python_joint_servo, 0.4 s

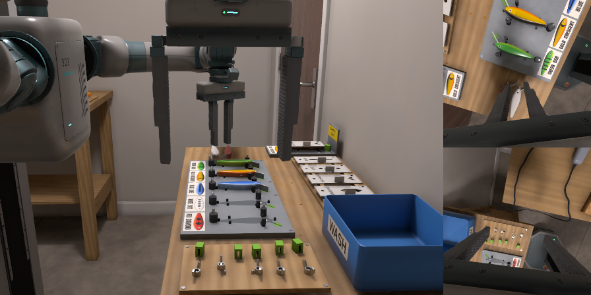R joints 137 75 -113 114 -70 106 -55, 448 -467 216, 0 0 -100, -100 -7 0, 128. L joints 86 42 -79 129 93 -98 25, 464 168 53, 0 0 -100, -88 -47 0, 31. Torso joints 623. Base. Camera 427 -909 350, 4 96 -28, 100 -4 0
right.servo_j([2.394, 1.302, -1.981, 1.982, -1.224, 1.845, -0.960])
right.gripper.move(0.128)
left.servo_j([1.500, 0.728, -1.379, 2.250, 1.617, -1.713, 0.438])
left.gripper.move(0.031)
torso.move(0.623)
base.move(0.000, 0.000, 0.000)

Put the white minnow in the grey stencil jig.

right.servo_j([2.389, 1.304, -1.983, 1.986, -1.229, 1.839, -0.960])
left.servo_j([1.470, 0.860, -1.384, 2.310, 1.594, -1.698, 0.024])
torso.move(0.627)
